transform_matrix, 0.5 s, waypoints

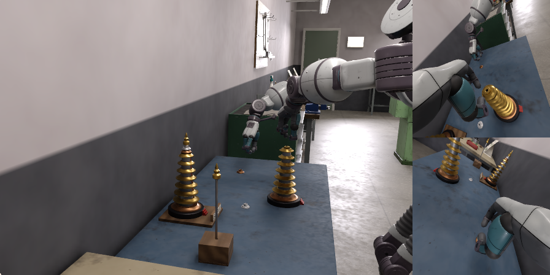R 745 -218 106, -1 3 -100, 27 96 3, 8, tips 24 38 133, 26 78 135, 8 54 93. L 543 171 276, 2 -2 -100, -50 86 -3, 14, tips 24 -34 133, 26 -83 135, 9 -54 93. Base. Camera 464 1707 603, 26 -94 -21, -96 -26 1
right matrix: -0.964 0.265 -0.008 0.745 0.265 0.964 0.033 -0.218 0.016 0.030 -0.999 0.106; gripper: 0.008; thumb: 0.024 0.038 0.133; index: 0.026 0.078 0.135; middle: 0.008 0.054 0.093
left matrix: -0.865 -0.502 0.018 0.543 -0.503 0.864 -0.023 0.171 -0.004 -0.029 -1.000 0.276; gripper: 0.014; thumb: 0.024 -0.034 0.133; index: 0.026 -0.083 0.135; middle: 0.009 -0.054 0.093
base: 0.000 0.000 0.000

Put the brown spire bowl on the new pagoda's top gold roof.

right matrix: -0.966 0.257 0.011 0.795 0.257 0.966 0.034 -0.207 -0.002 0.035 -0.999 0.047; index: 0.026 0.079 0.135
left matrix: -0.839 -0.544 0.011 0.527 -0.544 0.838 -0.025 0.309 0.004 -0.027 -1.000 0.307; gripper: 0.015; thumb: 0.024 -0.033 0.133; index: 0.026 -0.082 0.135
